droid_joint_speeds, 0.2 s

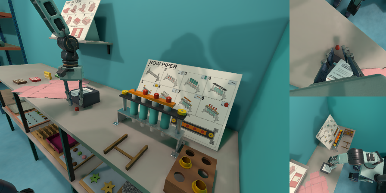R joints -40 39 -21 119 30 27 127, 414 159 854, 0 0 -100, -76 65 0, 34. Torso joints 399. Base. Camera 89 -453 1165, 79 48 -39, 54 -83 8

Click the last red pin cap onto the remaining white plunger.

[0.11, 0.16, 0.12, -0.02, 0.10, -0.15, -0.10, 0.75, 0.000, 0.000, 0.000, 0.00]
